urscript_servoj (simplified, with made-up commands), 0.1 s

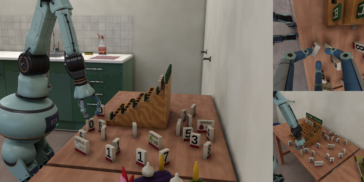R joints 26 11 141 49 17 -40, 305 -109 907, 21 9 -97, 83 -54 13, 41, tips 0 -28 147, 25 15 147, -24 14 147. Torso joints 275. Base. Camera 754 -1328 1333, -18 95 -24, 98 18 0
servoj([0.4489, 0.1959, 2.4681, 0.8604, 0.3041, -0.6982])
rq_move(182)
set_thumb([0.000, -0.028, 0.147])
set_index([0.025, 0.015, 0.147])
set_middle([-0.024, 0.014, 0.147])
set_torso([0.275])
set_base([0.000, 0.000, 0.0000])

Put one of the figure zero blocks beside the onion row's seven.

servoj([0.4414, 0.2596, 2.4750, 1.0639, 0.2608, -0.9032])
rq_move(181)
set_index([0.024, 0.015, 0.147])
set_middle([-0.024, 0.015, 0.147])
